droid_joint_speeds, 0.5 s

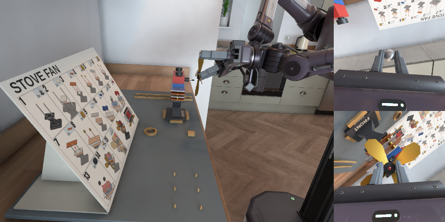R joints 125 0 -137 102 -31 -40 -149, 630 51 180, 88 24 -40, 3 83 56, 26. L joints 103 59 -124 116 29 -52 67, 656 202 282, 100 -3 0, 3 96 28, 23. Torso joints 775. Base. Camera 758 853 381, 0 -91 -40, -100 -2 5

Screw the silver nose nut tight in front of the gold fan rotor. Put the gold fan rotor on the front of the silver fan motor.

[0.00, 0.00, -0.01, 0.00, 0.01, 0.00, -0.01, 1.00, 0.00, -0.01, 0.00, -0.01, 0.01, 0.00, 0.00, 1.00, 0.000, 0.000, 0.000, 0.000]
